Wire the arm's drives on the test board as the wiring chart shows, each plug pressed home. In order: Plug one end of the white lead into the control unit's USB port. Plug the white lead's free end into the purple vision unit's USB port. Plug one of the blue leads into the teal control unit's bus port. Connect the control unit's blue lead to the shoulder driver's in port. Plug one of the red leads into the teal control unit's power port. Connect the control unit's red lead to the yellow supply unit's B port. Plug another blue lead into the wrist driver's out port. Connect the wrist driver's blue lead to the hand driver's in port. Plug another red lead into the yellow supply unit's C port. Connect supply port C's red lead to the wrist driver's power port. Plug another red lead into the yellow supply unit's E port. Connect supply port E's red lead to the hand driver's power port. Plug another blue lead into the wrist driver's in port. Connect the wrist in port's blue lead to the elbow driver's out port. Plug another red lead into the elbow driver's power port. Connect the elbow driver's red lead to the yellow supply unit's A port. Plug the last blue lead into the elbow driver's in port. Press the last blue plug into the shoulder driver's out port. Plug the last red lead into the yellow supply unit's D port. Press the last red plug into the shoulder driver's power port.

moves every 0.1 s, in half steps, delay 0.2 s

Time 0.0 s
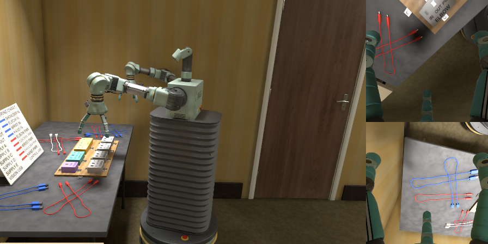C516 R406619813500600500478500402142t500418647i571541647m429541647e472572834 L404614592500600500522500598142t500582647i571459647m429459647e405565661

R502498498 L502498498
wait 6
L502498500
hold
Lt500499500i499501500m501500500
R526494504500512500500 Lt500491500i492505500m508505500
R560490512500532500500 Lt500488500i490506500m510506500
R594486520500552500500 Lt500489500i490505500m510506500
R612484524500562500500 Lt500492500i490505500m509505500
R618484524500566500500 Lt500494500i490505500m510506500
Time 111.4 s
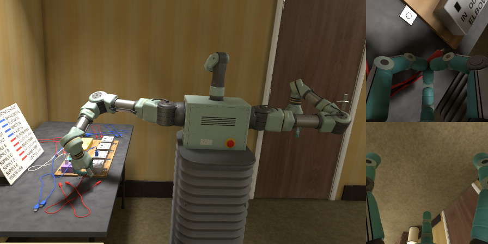C516 R656609634500600500491500600142t500418647i571541647m429541647e688580579 L397665576513586549523449583005t500514630i508497633m491497633e404582607

L498390502488502506500t500496498i489505492
L496376512474504512500t500497499e548450588
L482380536464506516500m512504493
L466396562460506516500i488504492
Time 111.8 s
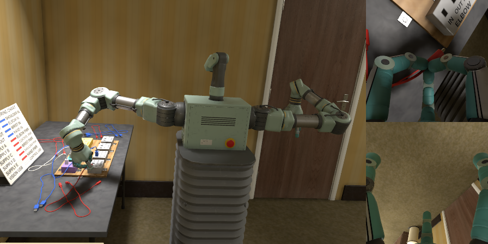C516 R656609634500600500492500600142t500418647i571541647m429541647e688580579 L397653576513587548523451584002t500510629i508498633m491498633e405576610

L448430586458506516500
L434460598456506516500m512503492
L428484608456506516500e600544600
L428494612458506516500e594560584
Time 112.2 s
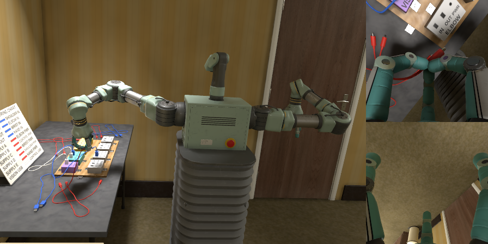C516 R656610634500600500491500600142t500418647i571541647m429541647e688580579 L391635585504597525531475592002t500510629i508499633m492499633e420570632

L428498612458506516500t500497500
L430500612458506516500
L430500612458506516500
L430502612458506516500
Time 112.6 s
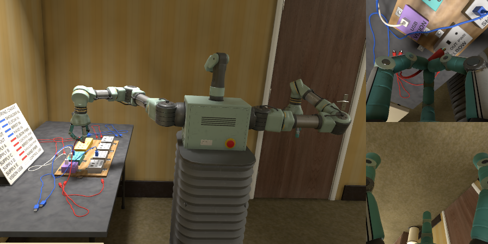C516 R656610634500600500492500600142t500418647i571541647m429541647e688580578 L378633605495600497535505594002t500510630i508499633m492499633e437579647

L432512606458506516500t500497498i487504491m513504491
L436526598460506514500
L446550580462504514500
L460572560464504512500t500497499
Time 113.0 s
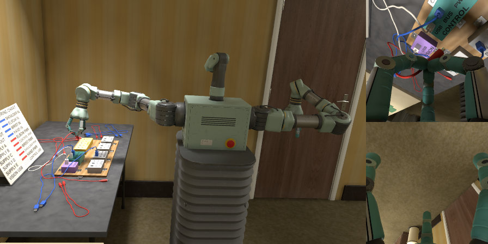C516 R656610634500600500492500600142t500418647i571541647m429541647e688580578 L365633625485594470537534587001t500509630i508498634m492499634e442587650

L476580536474504508500
L488574516488502504500
L496548502
L500522498
